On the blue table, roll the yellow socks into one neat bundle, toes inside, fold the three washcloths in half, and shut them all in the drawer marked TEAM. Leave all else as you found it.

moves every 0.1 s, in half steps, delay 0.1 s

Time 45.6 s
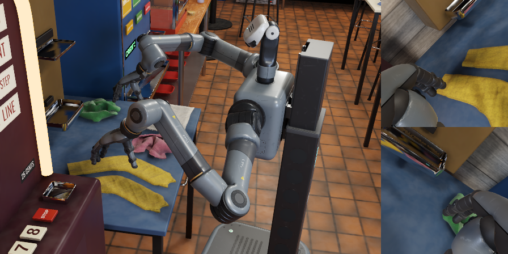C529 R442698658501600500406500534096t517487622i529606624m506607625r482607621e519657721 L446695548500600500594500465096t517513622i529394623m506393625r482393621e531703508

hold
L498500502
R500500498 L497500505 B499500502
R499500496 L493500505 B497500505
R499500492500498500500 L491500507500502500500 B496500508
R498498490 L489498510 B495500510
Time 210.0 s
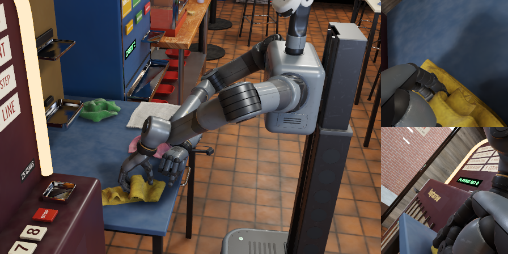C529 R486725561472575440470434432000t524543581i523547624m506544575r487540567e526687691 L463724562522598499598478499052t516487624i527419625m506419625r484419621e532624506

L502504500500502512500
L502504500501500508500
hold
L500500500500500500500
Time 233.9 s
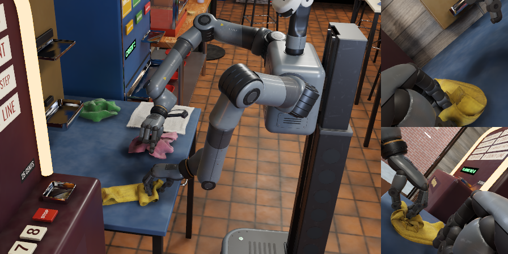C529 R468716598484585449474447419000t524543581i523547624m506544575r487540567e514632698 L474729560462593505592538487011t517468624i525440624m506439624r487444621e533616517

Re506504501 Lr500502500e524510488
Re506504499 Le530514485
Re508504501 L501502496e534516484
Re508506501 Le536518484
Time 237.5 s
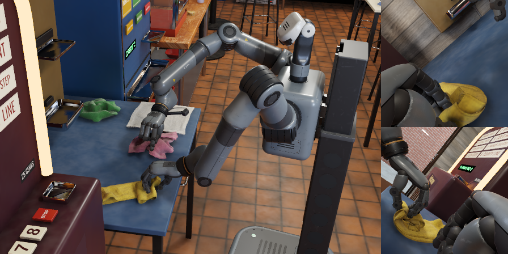C529 R467716602483585450472447420000t524543581i523547624m506544575r487540567e536639689 L473729564463593506591538485012t517468623i525441625m506440624r487446621e546619524

R498500474500494502500 L508502474500494498500 B498500491
R500500478500496500500 L509502478500494500500 B499500494
R501500484500496500500 L507502483500496500500
R500500488 L506502487500496500500
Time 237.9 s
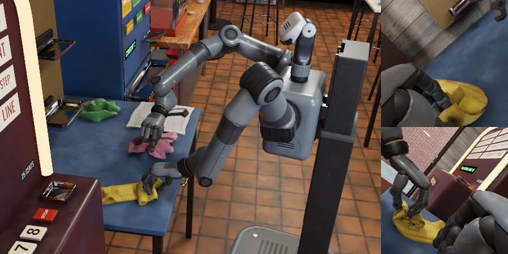C529 R468716600484585450474447419000t524543581i523547624m506544575r487540567e537640686 L474729562463593505592537486012t517468623i525441625m506440624r487446621e546618526

R500500490500498500500 L504502489
R500500490 L503502491
R501500496 L501502496
hold
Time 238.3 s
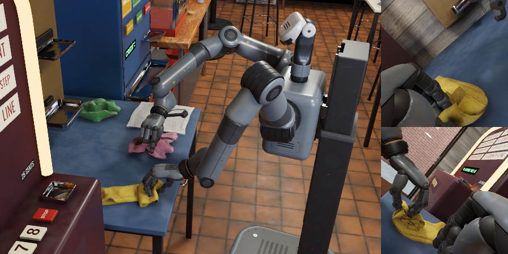C529 R468716598484585449475447419000t524543581i523547624m506544575r487540567e537640684 L475729560463593504592538487012t517468623i525441625m506440624r487446621e547617526

hold
hold
L500500500e506506489
L500500498e519518469
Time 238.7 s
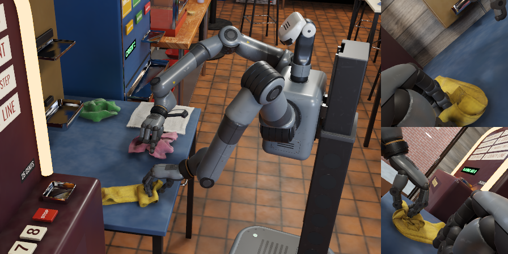C529 R468716598484585449475447419000t524543581i523547624m506544575r487540567e537640685 L475729560463593504592538487012t517468623i525441625m506440624r487446621e547617526

L502502498e525528455
Le525530455
Le524530462
Le523530466
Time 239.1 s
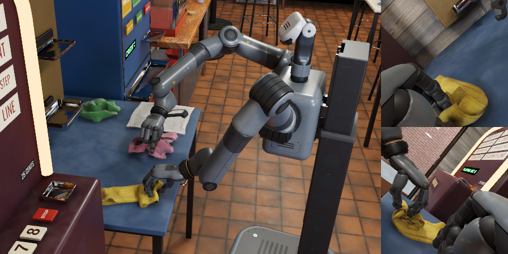C529 R468716598484585449475447419000t524543581i523547624m506544575r487540567e537640685 L475729560463593504592538487012t517468623i525441625m506440624r487446621e553623517

L500502500e521530468
Le520528473
L502504500e518528475
Le519526479
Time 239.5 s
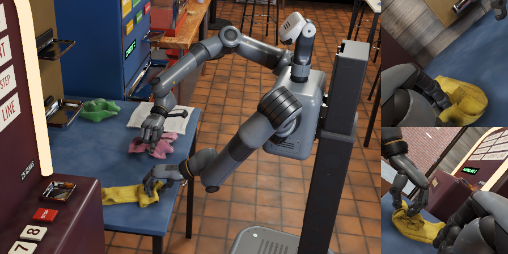C529 R468716598484585449475447419000t524543581i523547624m506544575r487540567e537640685 L475729560462593504592538487012t517468623i525441625m506440624r487446621e557628512

L502504500502498500500e517526481
Le517526481
Le517526481
Le518526483
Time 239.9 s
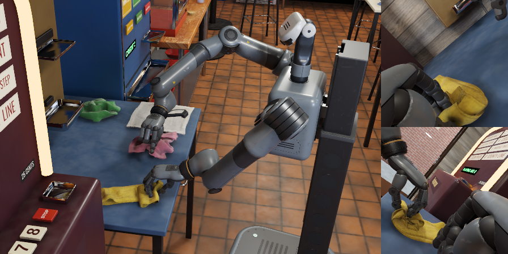C529 R468716598484585449475447419000t524543581i523547624m506544575r487540567e537640685 L475729560462592505592538487012t517468623i525440625m506440624r487446621e561633507

L500504500500500498500e516526485
Le516524487
hold
hold
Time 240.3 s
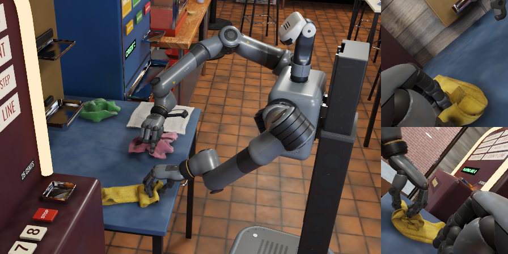C529 R468716598484585449475447419000t524543581i523547624m506544575r487540567e537640685 L475729560462593504592538487012t517468623i525440625m506440624r487446621e565639504

hold
hold
L502504498
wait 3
Lt500496499i500503499
Lt500492498i500505498m500503499
Lt500490498i499507498
hold
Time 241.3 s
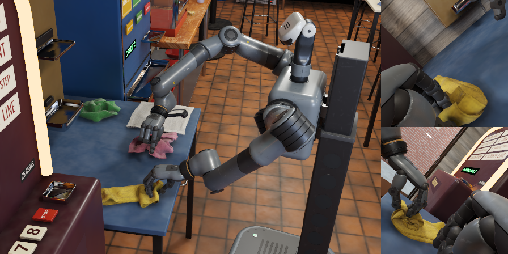C529 R468716598484585449475447419000t524543581i523547624m506544575r487540567e537640685 L475729560462593504592538487010t517466623i525441624m506439624r487446621e565639504

hold
Lt501494498m500503499
L500504498t501493498
Lm500504499
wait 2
Li499506498
L488494500499498494500
L466478503499498484500
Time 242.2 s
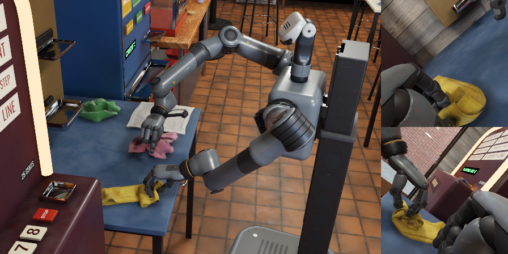C529 R468716598484585449475447419000t524543581i523547624m506544575r487540567e537640685 L475729560462593504592538487006t517463622i525442624m506440624r487446621e565639504

L454468505500496476500r500501500
L454466505500494474500e470474515
L460470504500492474500e465470520
L466472503500490472500e464478518
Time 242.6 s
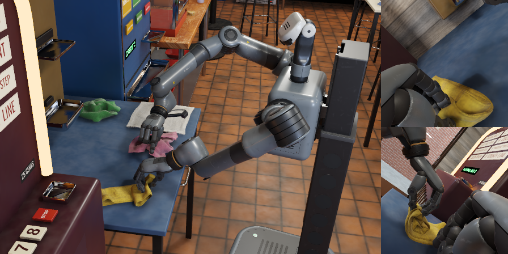C529 R468716598484585449475447419000t524543581i523547624m506544575r487540567e537640685 L466723561480598503597520489005t517463623i524443624m506442624r487446621e559634507

L468474501499488470500
L469476499499486470500
L471478498501486467500
L473482498501488465500
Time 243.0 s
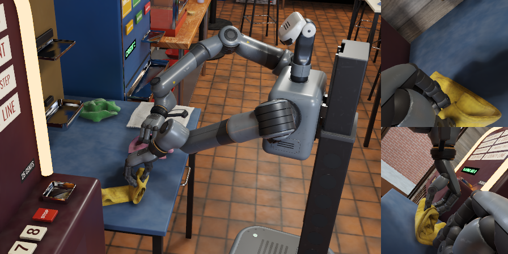C529 R468716598484585449475447419000t524543581i523547624m506544575r487540567e537640685 L460719561503600501600497498005t517464623i524443624m506442624r487447621e550637508

L473486498501488465500
L471490498501488465500
L467494497501488465500
L463500494501488467500
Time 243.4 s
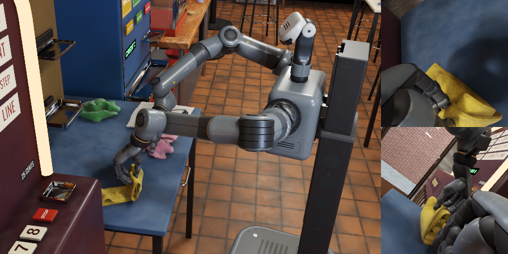C529 R468716598484585450475447419000t524543581i523547624m506544575r487540567e537640685 L455716560529596503596471506004t517464623i524443624m506442624r487447621e537649507

L465504494502490471500
L479502497
hold
hold
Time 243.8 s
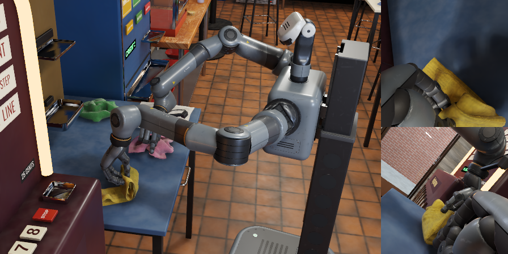C529 R467716598484585449474447419000t524543581i523547624m506544575r487540567e537640685 L449716559544590506589456511004t517464623i524443624m506442624r487447621e529656510

hold
hold
hold
L500500502
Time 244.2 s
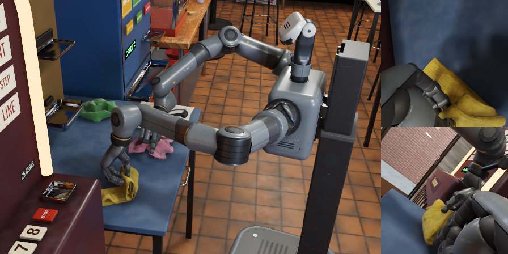C529 R468716598484585449475447419000t524543581i523547624m506544575r487540567e537640685 L450716559543590506589456511004t517464623i524443624m506442624r487447621e529656510

L500500502
hold
hold
L496502501501498496500
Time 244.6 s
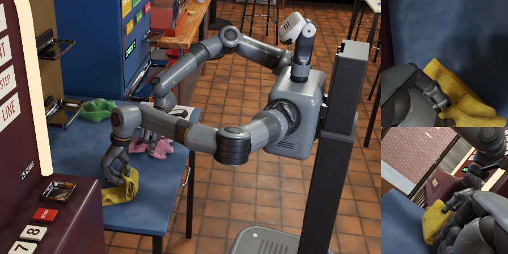C529 R468716598484585449475447419000t524543581i523547624m506544575r487540567e537640685 L450716559543590506589456511004t517464623i524443624m506442624r487447621e529656510

L492502501501494492500
L486504500502492488500
L482506501503490483500
L480510501503488481500
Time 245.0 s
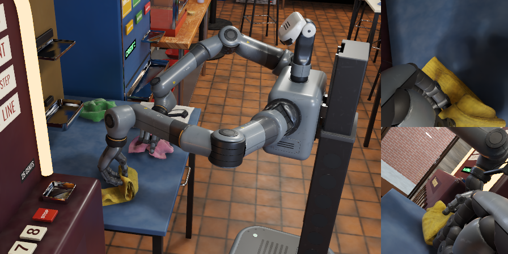C529 R468716598484585449475447419000t524543581i523547624m506544575r487540567e537640685 L448716560549587509585450514004t517464623i524443624m506442624r487447621e525659511

L478514500503488481500
L477514498505488481500
L477516498505488479500
L479520497505490481500
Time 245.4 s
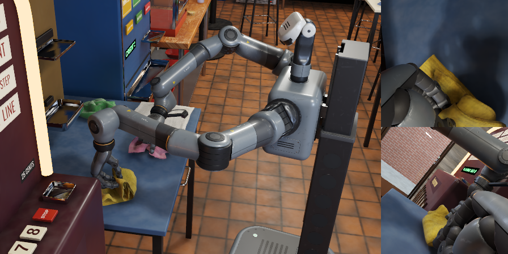C529 R468716598484585450475447419000t524543581i523547624m506544575r487540567e537640685 L442719560562576518574435520004t517464623i524443624m506442624r487447621e515667519

L479522497505490483500
L481522495503490483500
L483522497504492485500
L488520498502494489500
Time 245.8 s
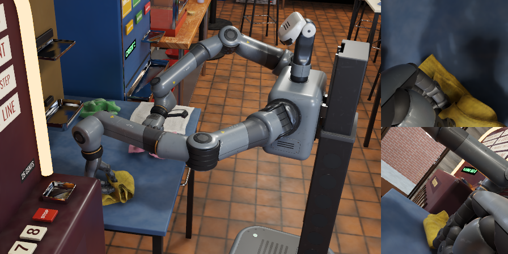C529 R468716598484585450475447419000t524543581i523547624m506544575r487540567e537640685 L439723559569568524564427522004t517464623i524443624m506442624r487447621e510671525

L491514497503496493500
L496508499
hold
L500500500
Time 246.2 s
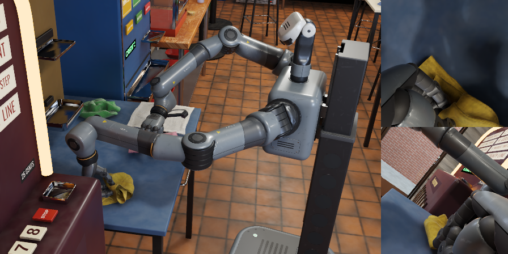C529 R468716598484585449475447419000t524543581i523547624m506544575r487540567e537640685 L437726559572564527560423522004t517464623i524443624m506442624r487447621e506673530

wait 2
L502496500t501500499i500498500m500496500r499494500
L504494501t500513501i501486501m500486501r499485501
L504494501t500522501i502478501m500480501r498475500
L504496501t500521501i502480500m500483500r498481500
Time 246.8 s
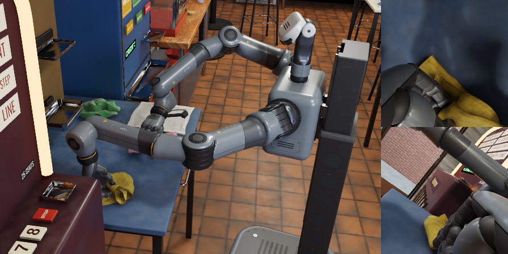C529 R468716598484585449475447419000t524543581i523547624m506544575r487540567e537640685 L437725559572565527560424522011t517466622i525440624m506438624r486441622e507673529

L504496501m500490500
L505494503m500495500r500495499
L504494501i500499500
L504496501m500497500
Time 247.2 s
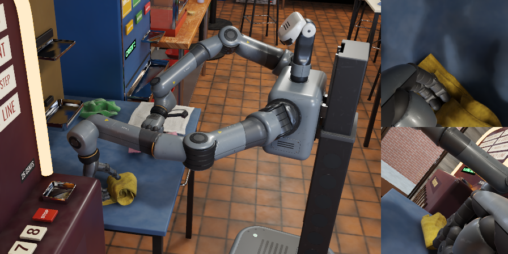C529 R468716598484585449475447419000t524543581i523547624m506544575r487540567e537640685 L438724559572565527561424522049t517486623i527420624m506421625r485421621e507672528

L504496501m500499500r500499500
L504494501
L504494501m500501500
L505494503
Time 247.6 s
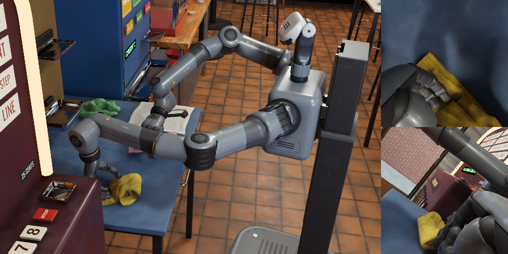C529 R468716598484585449475447419000t524543581i523547624m506544575r487540567e537640685 L439723559572565527560424522051t517487623i527420624m506419625r484420621e508672527

L505494503
hold
L502496500
hold
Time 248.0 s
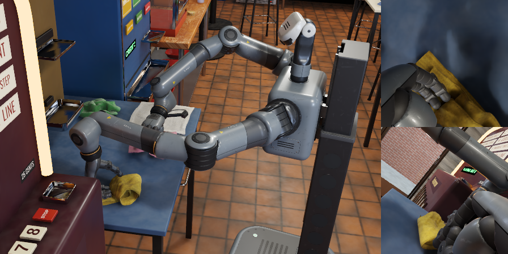C529 R468716598484585449475447419000t524543581i523547624m506544575r487540567e537640685 L440722560572565527560424523051t517487623i527420624m506420625r484420621e508671527

L494496499
L487494496
L481490493
L481488493
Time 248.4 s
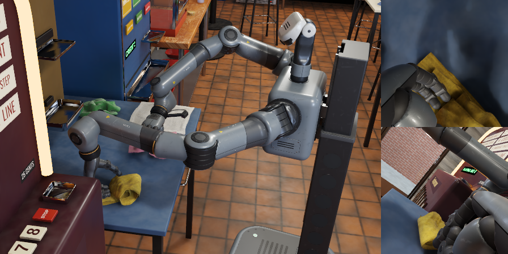C529 R468716598484585449475447419000t524543581i523547624m506544575r487540567e537640685 L439721559572565527560424522050t517487623i527420624m506420625r484420621e508671528

L483480493
L485474494
L489468496500500500500
L494468499
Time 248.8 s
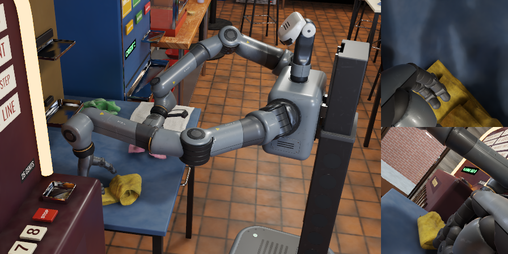C529 R468716598484585449475447419000t524543581i523547624m506544575r487540567e537640685 L434716558572564527560423522050t517487623i527420624m506420625r484420621e504670533

L498478498
hold
L500498500
hold
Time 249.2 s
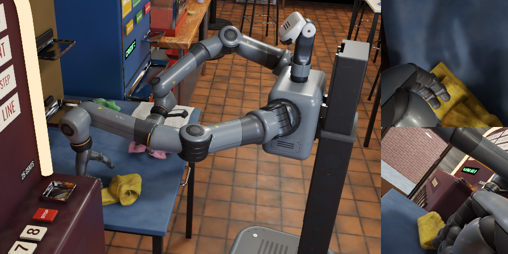C529 R468716598484585449475447419000t524543581i523547624m506544575r487540567e537640685 L434713558572564527560423522050t517487623i527420624m506420625r484420621e504669534

Lt500503500i500497500m500497500r500497500
L504498501499500504500t500504500i500496500m500496500r500496500
L511496502496502511500t500503500
L516492501495506519500
L523490502494506523500
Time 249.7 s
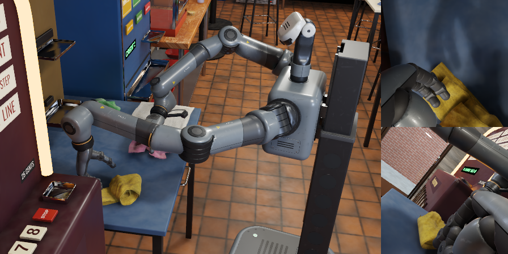C529 R468716598484585449475447419000t524543581i523547624m506544575r487540567e537640685 L434713558569567525563426523057t517490623i527417625m506416625r484417621e506668531

L525490504492506528500e551470441
L527492506491508530500e554468445
L532494507491508532500
L532494507491508532500
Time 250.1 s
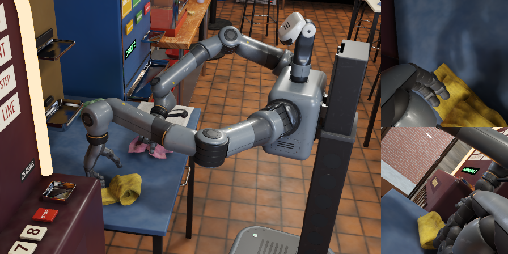C529 R468716598484585449475447419000t524543581i523547624m506544575r487540567e537640685 L439711558555582518578442523057t517490623i527416625m506416625r484416621e516663518

L532496507491510532500
L530496507491510532500
L532496507491508532500
L533498507493508532500
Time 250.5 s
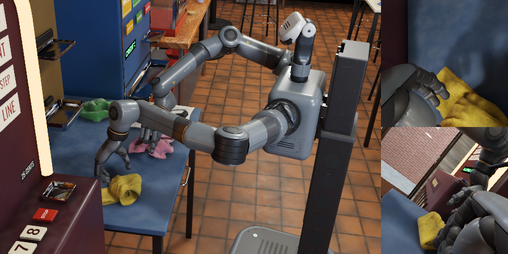C529 R468716598484585449475447419000t524543581i523547624m506544575r487540567e537640685 L445711559534594508591465521057t517490623i527416625m506416625r484416621e529655510

L535502506495508531500
L537504506495508531500
L539508506495508533500
L539512506495506533500
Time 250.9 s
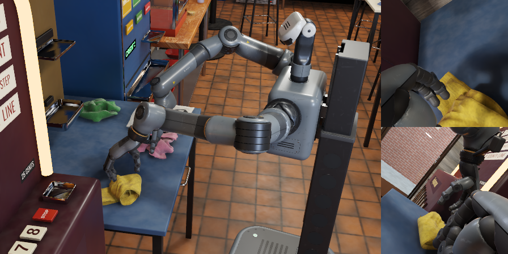C529 R468716598484585449475447419000t524543581i523547624m506544575r487540567e537640685 L452712560511599502598489517057t517490623i527416625m506416625r484416621e542644507

L535514506495508533500
L531518505495508533500
L523522504495508531500e517466518
L517526505495508529500e500468522
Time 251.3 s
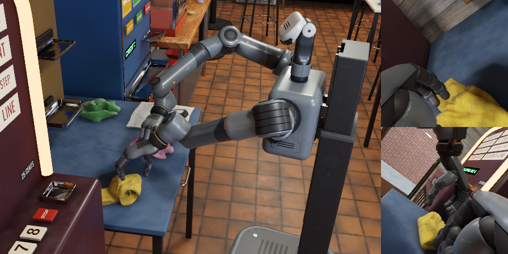C529 R468716598484585449475447419000t524543581i523547624m506544575r487540567e537640685 L460715562482598499598518511057t517490623i527416625m506416625r484416621e553632510

L511536504497506519500e483494509
L505542503499504508500
L500542500
L498534500
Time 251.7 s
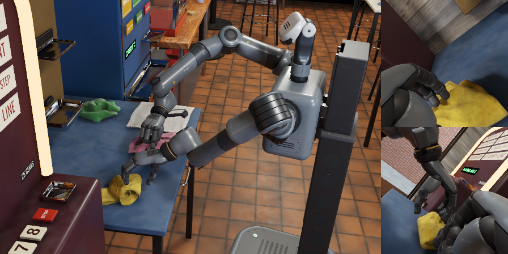C529 R468716598484585449475447419000t524543581i523547624m506544575r487540567e537640685 L461722562471596497595529507057t517490623i527416625m506416625r484416621e550632510

L500520500
hold
hold
hold
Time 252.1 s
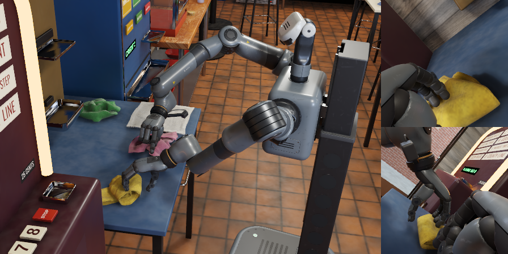C529 R468716598484585449475447419000t524543581i523547624m506544575r487540567e537640685 L461727562470596498595530507057t517490623i527416625m506416625r484416621e548636509

hold
hold
L500498500
hold
L500498500
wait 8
L500504500
L500510500
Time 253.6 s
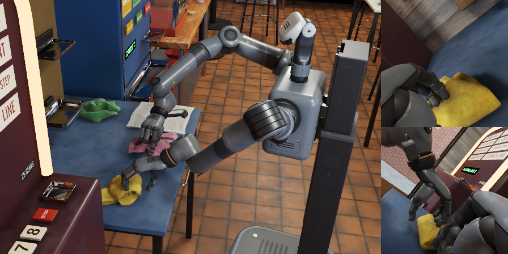C529 R468716598484585449475447419000t524543581i523547624m506544575r487540567e537640685 L461726562470596498595530507057t517490623i527416625m506416625r484416621e548636509

L500512500
L500510500
L500506502
hold
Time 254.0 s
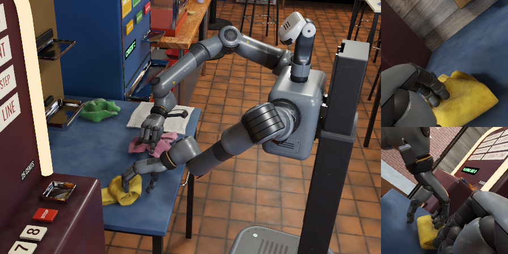C529 R468716598484585449475447419000t524543581i523547624m506544575r487540567e537640685 L461729562470596498595530507057t517490623i527416625m506416625r484416621e547638508

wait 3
Lt500501500
hold
Lt500499500i500501500m500501500r500501500
L498502498t500494500i499505500m500505500r500505500
L496502499
L496504499i500505500m500505500r500505500
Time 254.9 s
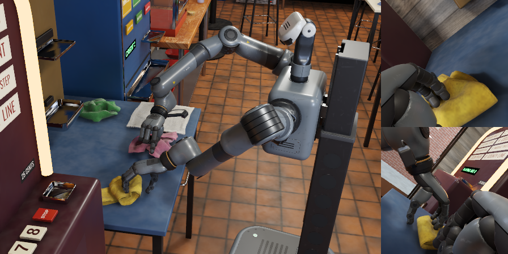C529 R468716598484585449475447419000t524543581i523547624m506544575r487540567e537640685 L461729562470596498595530507050t517486623i527420625m506419625r484420621e546639508

L494504501500500502500t500496500i500505500m500505500r500505500
L494502501499500504500t500496500i500505500m500505500r500505500
L494504499499500506500i500505500m500505500r500505500
L494504499499500506500t500497500i500505500m500505500r500505500
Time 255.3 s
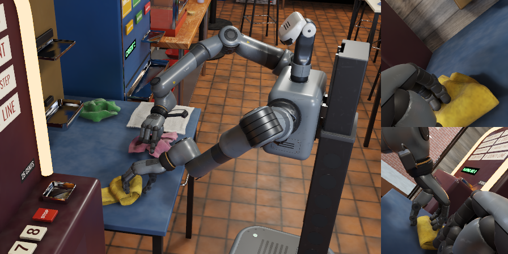C529 R468716598484585449475447419000t524543581i523547624m506544575r487540567e537640685 L459729562468595498594532507040t517482623i526425625m506425625r485425621e545640507

L496504499499500508500t500497500i500505500m500505500r500505500
L496504499500500510500t500497500i500505500m500505500r500505500
L496504499500500510500t500496500i500505500m500505500r500505500
L496504499500500510500i500505500m500505500r500505500
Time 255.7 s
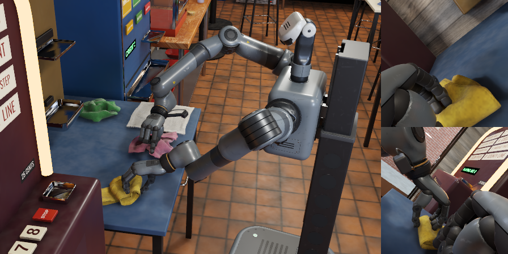C529 R468716598484585449475447419000t524543581i523547624m506544575r487540567e537640685 L458729562461592497592539507031t517478623i526431625m506431625r485431621e545642507

L494504499499500508500t500497500i500505500m500505500r500505500
L494502499499500508500t500497500i500505500m500505500r500505500
L494502499499500506500t500497500i500505500m500505500r500505500
L494500499t500496500i500505500m500505500r500505500
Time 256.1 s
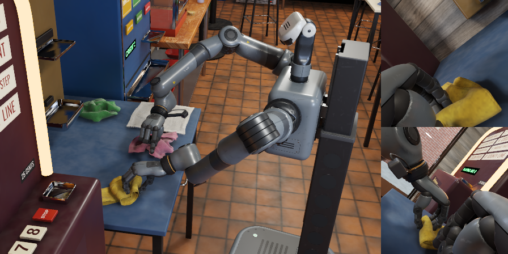C529 R468716598484585449475447419000t524543581i523547624m506544575r487540567e537640685 L457729562456590497590544507021t517474623i525437625m506436625r486437621e544644506

L496500501498500502500t500496500i500505500m500505500r500505500
Lt500496500i499505500m500505500r500505500
L500500500t500496500i499506500m500506500r500505500
Lt500496501i499506500m500506500r500505500
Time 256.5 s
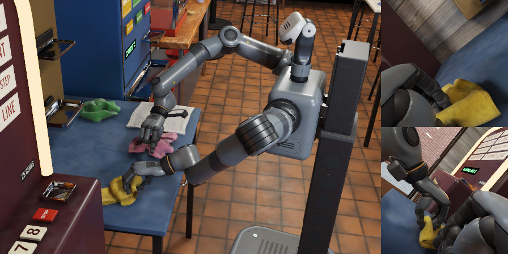C529 R468716598484585449475447419000t524543581i523547624m506544575r487540567e537640685 L456729562455589496589545507013t517471623i524442625m506442625r487443621e543645506

Lt500495500i499507499m500506499r500505500
Lt500494500i499507499m500507499r500506500
Lt500492499i499507499m500507499r501506500
Lt500496499i499507498
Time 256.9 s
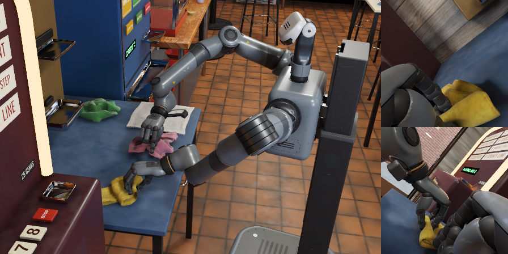C529 R468716598484585449475447419000t524543581i523547624m506544575r487540567e537640685 L456729562455589496589545507007t517470625i524446626m506446625r487449621e543645506

Lt500493499i500504499m500503499
Lt501488497i499506498m500504498
Lt501484496i499508497m500504497
Lt501483495i499510496m500505497
hold
Li499509497
hold
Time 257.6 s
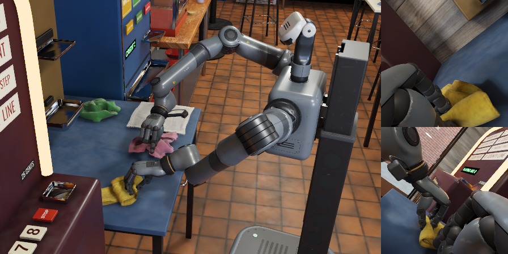C529 R468716598484585449475447419000t524543581i523547624m506544575r487540567e537640685 L456729562455589496589545507005t517469624i524448625m506447625r487452621e543645506

hold
hold
hold
L496494499501500496500
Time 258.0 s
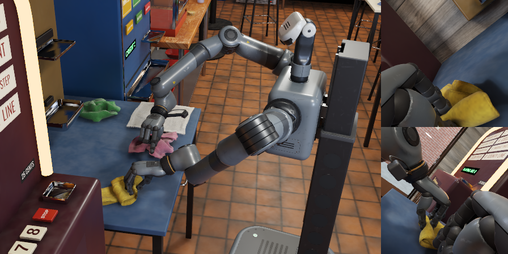C529 R468716598484585449475447419000t524543581i523547624m506544575r487540567e537640685 L456729562455589496589545507004t516469624i524448625m506447625r487452621e543645506

L492486499502500489500
L488478500501500482500
L486472500502498475500
L486466500503498471500
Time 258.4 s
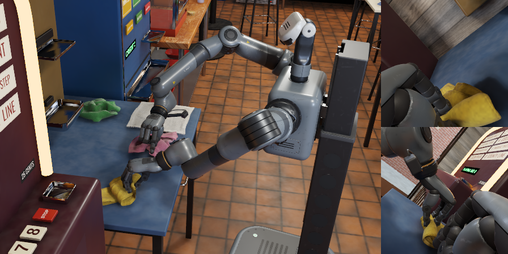C529 R468716598484585449475447419000t524543581i523547624m506544575r487540567e537640685 L454725562467594497594533508004t516469624i524448625m506447625r487452621e545640507

L488466502503498469500m500505498
L490468502503498469500
L494472501505496469500
L496476503505494469500
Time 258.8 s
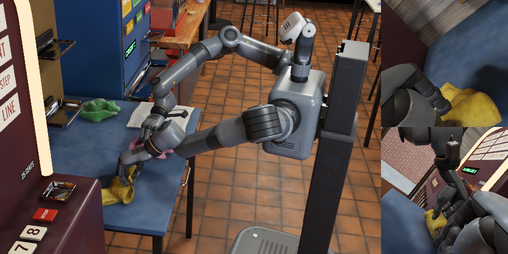C529 R468716598484585449475447419000t524543581i523547624m506544575r487540567e537640685 L453719562487599499599513509004t516469624i524448625m506448625r487452621e546638508

L498480502503494467500
L499484504503494467500
L499488504505494467500
L499490506505494467500
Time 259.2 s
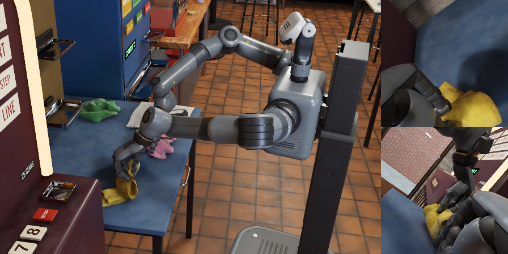C529 R468716598484585449475447419000t524543581i523547624m506544575r487540567e537640685 L453715563511599501599489513004t516469624i524448625m506448625r487452621e542643507

L501492508505494469500
L505494507505494471500
L505496507504494473500
L503498508503496479500
